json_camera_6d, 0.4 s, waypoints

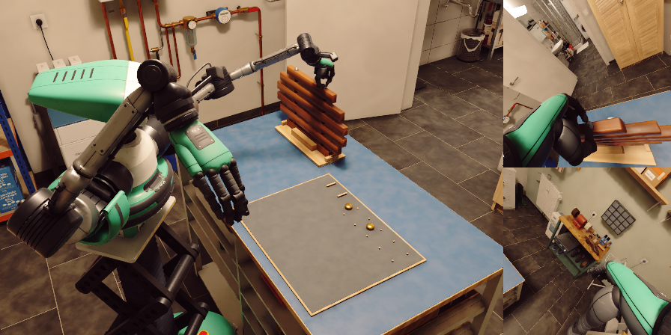R -57 48 798, 4 81 59, 69 40 -60, 96, tips 15 -12 123, 21 106 124, 4 106 125, -13 107 122, -28 104 102. L 273 -303 1749, 6 80 59, -65 48 -59, 6, tips 18 -31 107, 19 -60 108, 7 -45 64, -10 -42 57, -21 -41 52. Base. Camera 1096, -5 -81 -58
{"right": {"position": [-0.057, 0.048, 0.798], "rotation": [0.719, -0.434, 0.543, 0.694, 0.398, -0.601], "gripper": 0.096, "thumb": [0.015, -0.012, 0.123], "index": [0.021, 0.106, 0.124], "middle": [0.004, 0.106, 0.125], "ring": [-0.013, 0.107, 0.122], "little": [-0.028, 0.104, 0.102]}, "left": {"position": [0.273, -0.303, 1.749], "rotation": [0.760, 0.350, -0.548, -0.648, 0.481, -0.591], "gripper": 0.006, "thumb": [0.018, -0.031, 0.107], "index": [0.019, -0.060, 0.108], "middle": [0.007, -0.045, 0.064], "ring": [-0.010, -0.042, 0.057], "little": [-0.021, -0.041, 0.052]}, "base": [0.000, 0.000, 0.000]}

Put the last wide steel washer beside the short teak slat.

{"right": {"position": [-0.056, 0.048, 0.798], "rotation": [0.719, -0.434, 0.543, 0.694, 0.398, -0.601], "gripper": 0.096, "thumb": [0.015, -0.012, 0.123], "index": [0.021, 0.106, 0.124], "middle": [0.004, 0.106, 0.125], "ring": [-0.013, 0.107, 0.122], "little": [-0.028, 0.104, 0.102]}, "left": {"position": [0.274, -0.295, 1.755], "rotation": [0.759, 0.350, -0.548, -0.648, 0.481, -0.590], "gripper": 0.000, "thumb": [0.018, -0.034, 0.106], "index": [0.019, -0.056, 0.106], "middle": [0.007, -0.045, 0.064], "ring": [-0.011, -0.041, 0.058], "little": [-0.021, -0.041, 0.052]}, "base": [0.000, 0.000, 0.000]}
